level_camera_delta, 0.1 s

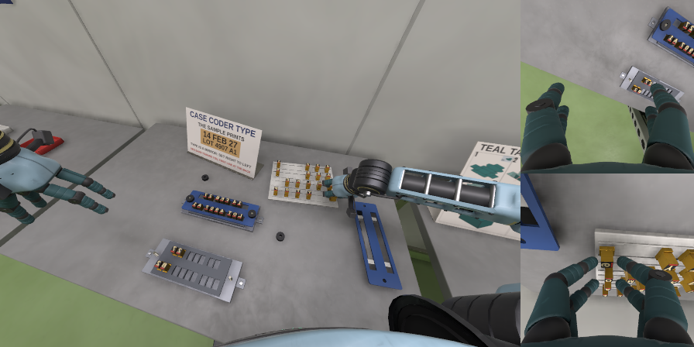R 263 495 367, 3 88 48, -100 0 5, 25, tips 19 -20 131, 19 21 131, -19 20 131, -19 -20 131. L -390 306 190, 0 100 0, 99 0 17, 112, tips 19 66 131, 19 -66 131, -19 -66 131, -19 66 131. Base. Camera 542, 0 74 67, 100 0 0

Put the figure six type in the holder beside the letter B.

R500500500500500500493t500505500i500494500m500495500r500506500 L500500500 B500500500
